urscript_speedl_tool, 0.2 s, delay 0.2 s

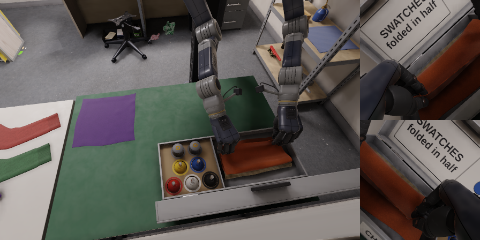R 173 598 254, 12 96 -27, 38 -29 -88, 0, tips 13 40 125, 21 50 126, 3 49 126, -12 48 122, -28 50 109. L 354 598 285, -2 96 -29, 7 30 95, 0, tips 15 -40 125, 20 -54 126, 4 -51 126, -12 -48 122, -28 -50 109. Base. Camera 638, -1 84 54, 100 1 0

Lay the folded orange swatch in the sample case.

speedl(in_tool([0.000, 0.000, 0.000, 0.00, 0.00, 0.00]), a=5) # right
rq_move(186) # right
set_thumb([0.002, -0.019, 0.000]) # right
set_index([-0.002, 0.015, -0.005]) # right
set_middle([0.000, 0.028, 0.002]) # right
set_ring([-0.001, 0.010, -0.001]) # right
set_little([0.002, 0.006, -0.003]) # right
speedl(in_tool([0.000, 0.000, 0.000, 0.00, 0.00, 0.00]), a=5) # left
rq_move(188) # left
set_thumb([0.000, 0.020, 0.001]) # left
set_index([-0.001, -0.007, -0.002]) # left
set_middle([-0.001, -0.010, -0.002]) # left
set_ring([-0.001, -0.009, 0.000]) # left
set_little([0.002, -0.008, 0.000]) # left
set_base([0.000, 0.000, 0.00])
